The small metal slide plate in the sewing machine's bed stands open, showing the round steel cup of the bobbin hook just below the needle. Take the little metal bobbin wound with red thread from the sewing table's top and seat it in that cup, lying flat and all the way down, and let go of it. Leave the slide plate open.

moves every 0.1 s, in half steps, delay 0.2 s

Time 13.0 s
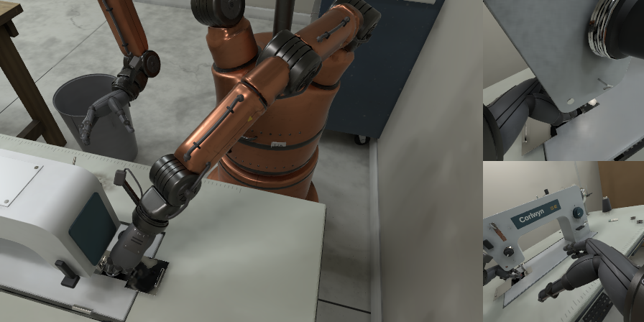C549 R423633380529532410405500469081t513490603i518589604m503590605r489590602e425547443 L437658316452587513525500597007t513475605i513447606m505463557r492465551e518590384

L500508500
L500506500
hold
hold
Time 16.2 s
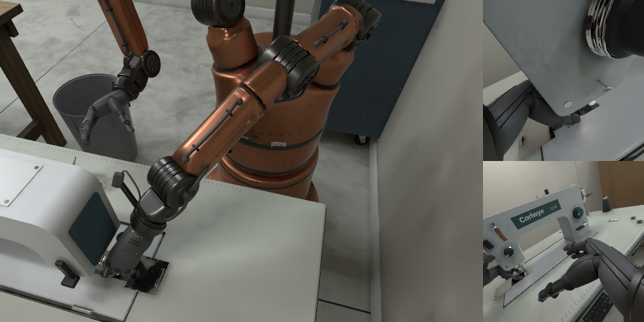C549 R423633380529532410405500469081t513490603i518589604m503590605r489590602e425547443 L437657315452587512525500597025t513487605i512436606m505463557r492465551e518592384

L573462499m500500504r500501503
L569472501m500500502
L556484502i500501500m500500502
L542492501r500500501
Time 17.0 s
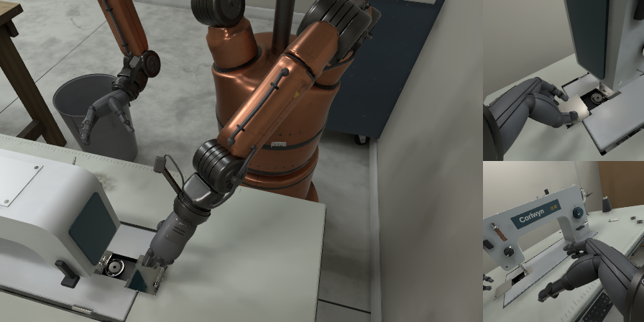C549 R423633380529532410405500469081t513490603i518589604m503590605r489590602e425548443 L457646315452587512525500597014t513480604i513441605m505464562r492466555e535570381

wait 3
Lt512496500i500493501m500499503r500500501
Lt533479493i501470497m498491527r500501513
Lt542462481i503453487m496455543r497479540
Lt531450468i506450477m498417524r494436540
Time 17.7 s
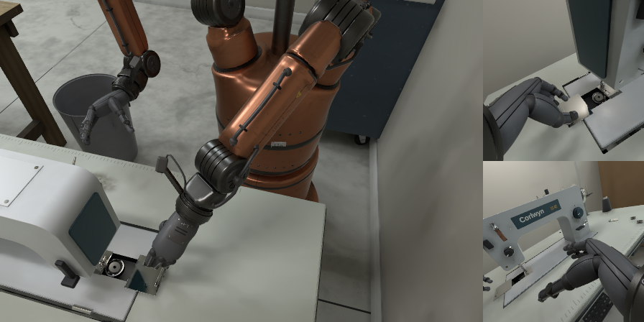C549 R423633380529532410405500469081t513490603i518589604m503590605r489590602e425547443 L458646315452587512525500597015t515479605i513440606m505464563r492466556e535570381

Lt503449462i507471484m500418496r494417515
Lt491467475i507483487m502449480r497435490
Lt489486490i504496497m501489493
Lt496499501i499508507m500506504
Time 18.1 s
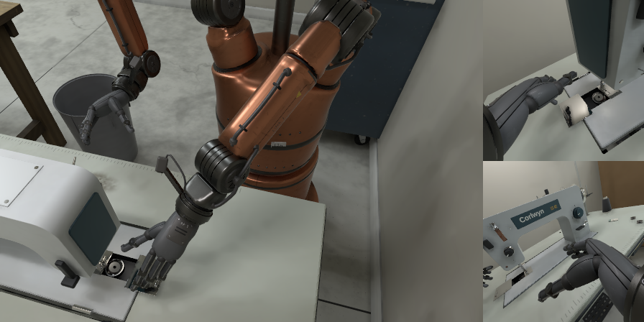C549 R423633380529532410405500469081t513490603i518589604m503590605r489590602e425547443 L458646315452587512525500597028t561438581i517390591m502404605r487429602e535570381

Lt496511508i493533521m500537517r500515509
Lt491523511i492559522m500573500r503559511
Lt481533507i496566511m502576470r505580482
Lt474536496i499544502m502549461r505562461
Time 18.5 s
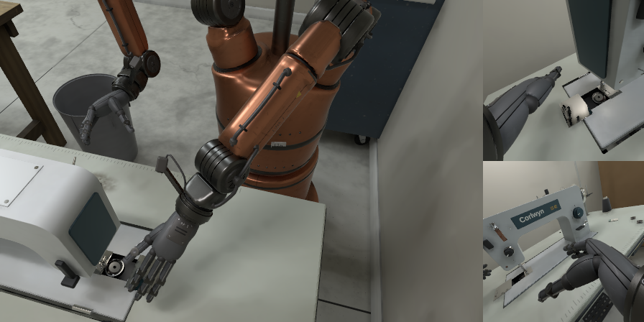C549 R423633380529532410405500469081t513490603i518589604m503590605r489590602e425547443 L458646315452587512525500597015t549417567i519393594m503387598r486386589e535570381

Lt479527493m502516472r503526460
Lt488514495i500506499
Lt494507499i500503499m500501495r500500493
Lt498502499m500500496r500500497
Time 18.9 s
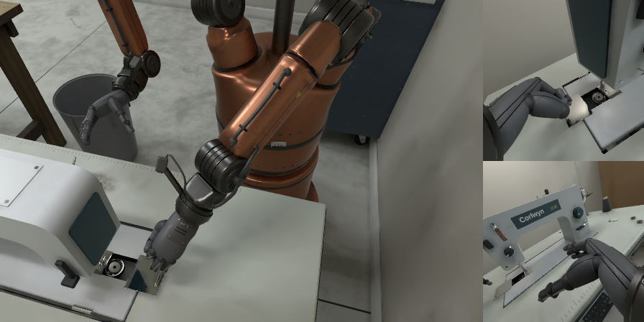C549 R423633380529532410405500469081t513490603i518589604m503590605r489590602e425547443 L458646315452587512525500597000t527451572i514454606m505462571r491465569e535570381

L490504500500502503500t498503499i501503499
L480512500501500506500
L468520499502500507500
L457524501503500510500i500501500
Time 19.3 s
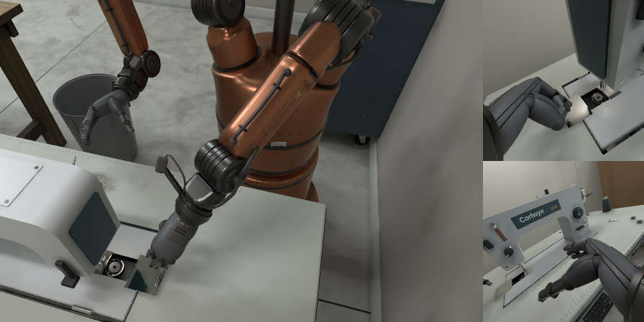C549 R423633380529532410405500469081t513490603i518589604m503590605r489590602e425547443 L457646315451586513525500597000t519462568i514458605m505463563r492466556e535571380

L451526499503500512500i500501500
L448528499502500514500
L447532501503500512500
L449532502502500511500
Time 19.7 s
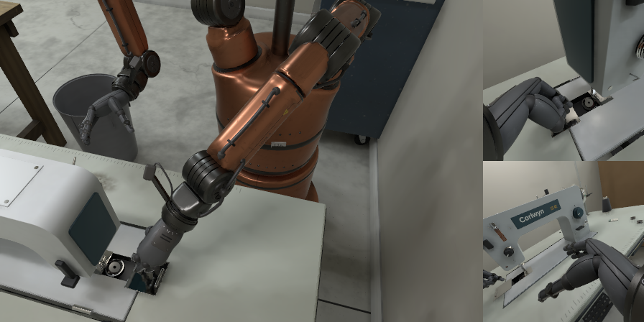C549 R423633380529532410405500469081t513490603i518589604m503590605r489590602e425547443 L448651315445582515525500597000t518463567i515459605m505463563r492466556e531580379

L460528503501500508500
L473524503
L484520501
L492516501
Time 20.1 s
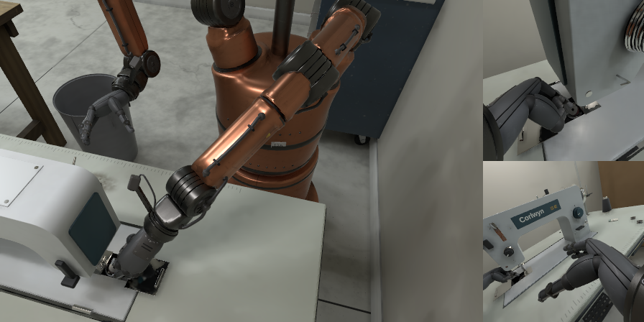C549 R423633380529532410405500469081t513490603i518589604m503590605r489590602e425547443 L437658315439578516525500597000t518463567i515460605m505463563r492466556e526593379

L496510502
L499506502i500499500
L502506501
hold
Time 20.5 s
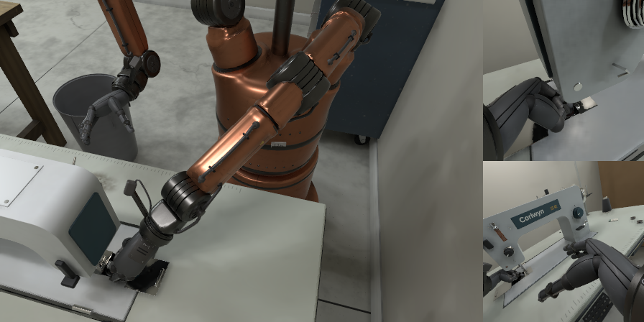C549 R423633380529532410405500469081t513490603i518589604m503590605r489590602e425547443 L435661315439577516525500597000t518463567i515461604m505463563r492466556e524598380

Li499499500
L503506502
hold
L503504500i499496501
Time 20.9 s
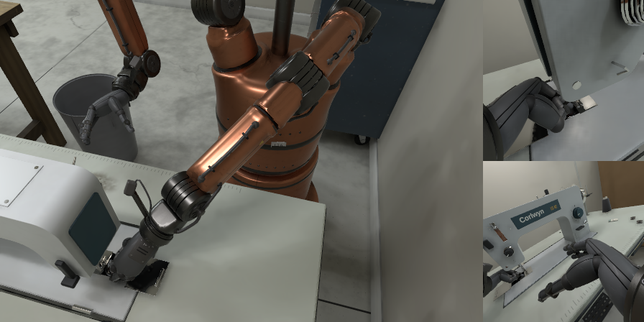C549 R423633380529532410405500469081t513490603i518589604m503590605r489590602e425547443 L435661315439578515525501597000t518463568i515462604m505463563r492467555e523598380

L504496498r500499501
L508486499
L521472498i500499501
L539464501
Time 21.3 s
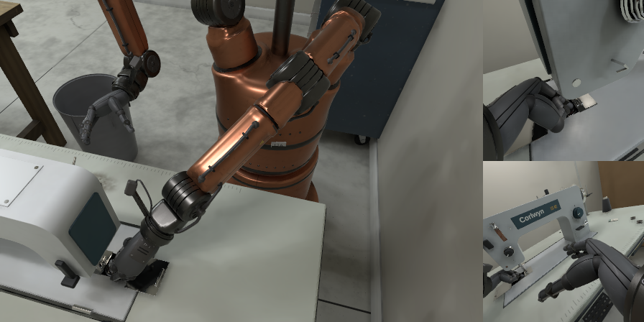C549 R423633380529532410405500469081t513490603i518589604m503590605r489590602e425548443 L436662316439578516525500597000t518464568i515462604m505463563r492467555e524598380

L560458500
L574456500i500499500
L572462501
L558472503
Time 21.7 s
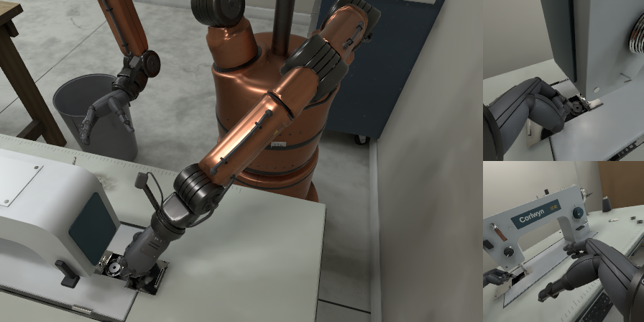C549 R423633380529532410405500469081t513490603i518589604m503590605r489590602e425547443 L443655315439577516525500597000t518463568i515461604m505463563r492466556e531586378

L539482501i500501500
L526488499
L513494500i500501500
Li500499500
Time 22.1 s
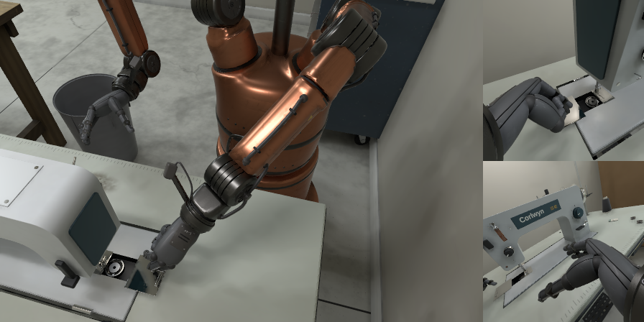C549 R423633380529532410405500469081t513490603i518589604m503590605r489590602e425547443 L456648316439577516525500597000t518463568i515460604m505463563r492466556e542576376

hold
hold
Li500499501
hold
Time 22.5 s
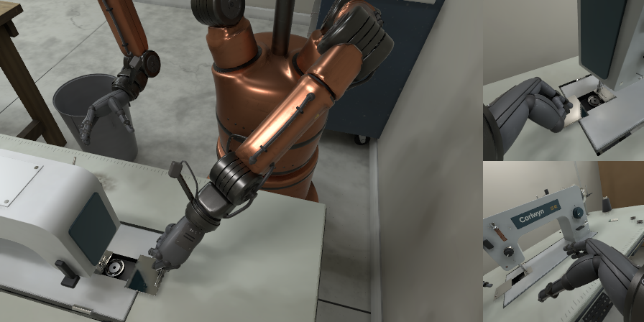C549 R423633380529532410405500469081t513490603i518589604m503590605r489590602e425547443 L457648315439577516525500597000t518463568i515462604m505463563r492466556e544575376

hold
Lt500499502i499497501
L502500501t499501515i498485504
Lt497516532i497468503
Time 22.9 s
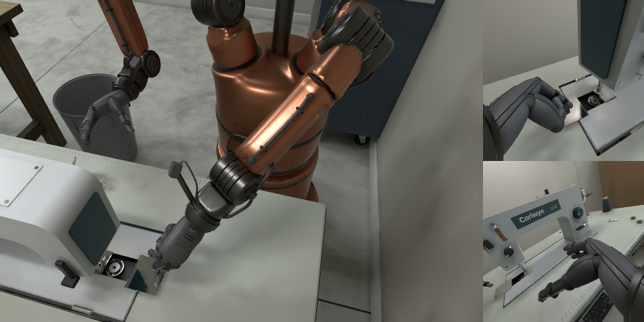C549 R423633380529532410405500469081t513490603i518589604m503590605r489590602e425547443 L457648315439577516525500597000t518463568i515461604m505463563r492466556e544575376

Lt496536534i498458499
Lt497544520i500464496
Lt498532506
Lt499517499
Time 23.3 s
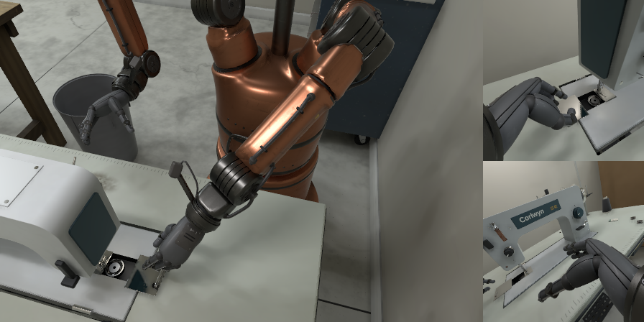C549 R423633380529532410405500469081t513490603i518589604m503590605r489590602e425547443 L458648316439577516525500597027t514485603i512427608m505463563r492466556e544575376

Lt499507498i500494498
Lt500503499
hold
hold
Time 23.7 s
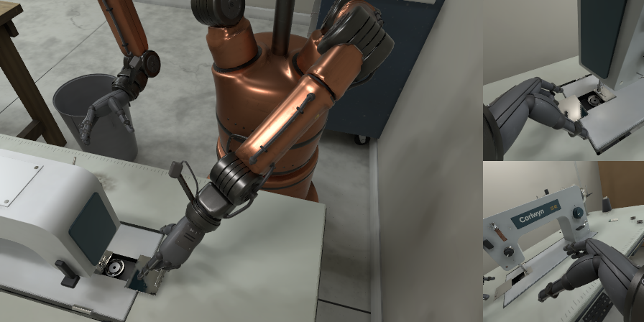C549 R423633380529532410405500469081t513490603i518589604m503590605r489590602e425547443 L458648316439577516525500597058t513509604i513414605m505463563r492466556e544575376

hold
hold
hold
hold
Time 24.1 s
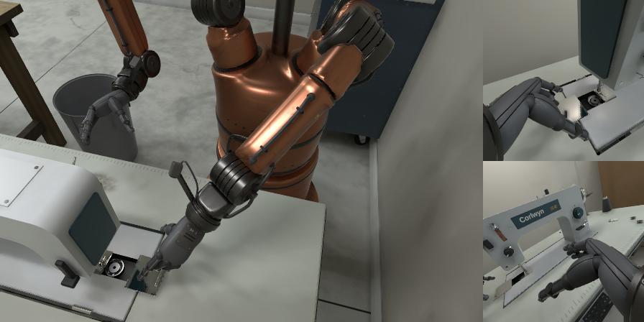C549 R423633380529532410405500469081t513490603i518589604m503590605r489590602e425547443 L458648316439577516525500597060t513511603i513413605m505463563r492466556e544575376

hold
hold
hold
hold
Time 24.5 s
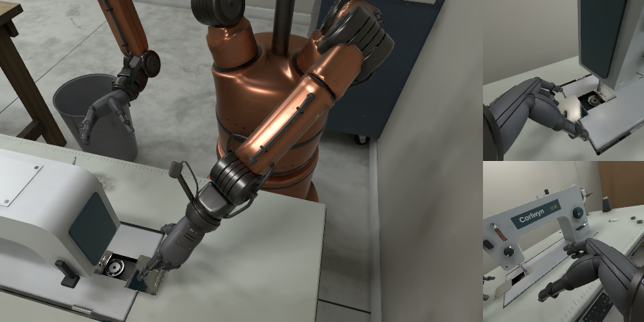C549 R423633380529532410405500469081t513490603i518589604m503590605r489590602e425547443 L458648316439577516525500597060t513511603i513413605m505463563r492466556e544575376

done
